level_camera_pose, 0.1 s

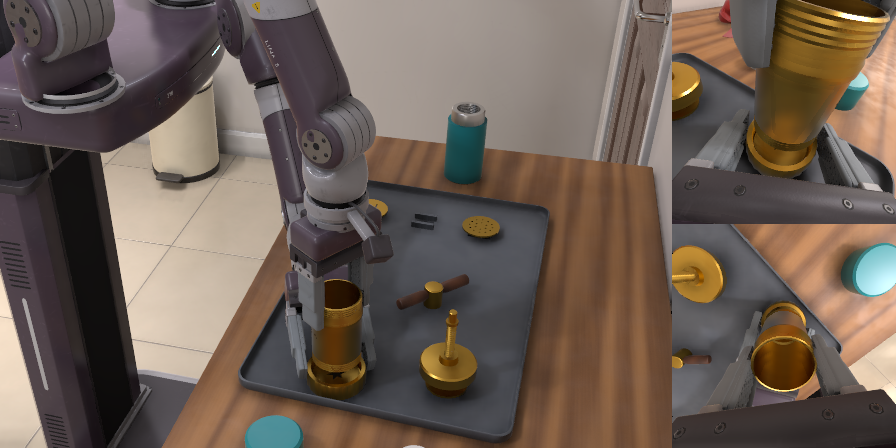R 1 623 784, 0 100 0, -77 0 -64, 59. L 0 717 789, 17 40 -90, -98 0 -18, 73. Base. Camera 749, 0 55 84, 100 0 0
R500656446500600500423500436059 L500679447517540410402500482073 B500500500

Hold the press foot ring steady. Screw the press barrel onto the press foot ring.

R500657446500600500423500436049 L500679447517540410402500482063
